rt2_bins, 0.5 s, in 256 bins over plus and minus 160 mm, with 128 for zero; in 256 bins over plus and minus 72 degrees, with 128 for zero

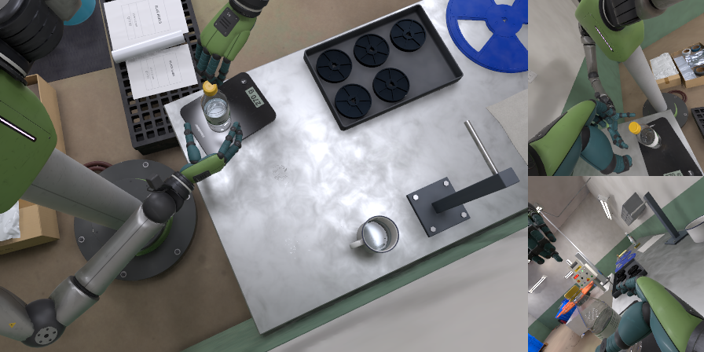R 349 295 147, -44 89 -12, 89 45 9, 96, tips 15 -12 123, 21 106 124, 4 106 125, -12 107 122, -28 105 102. L 343 386 325, -1 0 -100, 32 95 0, 66, tips 15 -6 124, 21 -87 126, 4 -87 125, -13 -88 122, -28 -88 110. Camera 627 56 1071, -12 21 -97, 87 49 0

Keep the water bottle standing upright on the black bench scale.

0 136 113 132 128 128 128 0 128 128 128 128 128 128 128 128 128 128 128 128 128 128 128 128 128 128 128 128 129 80 128 128 128 128 128 128 128 128 128 128 128 128 128 128 128
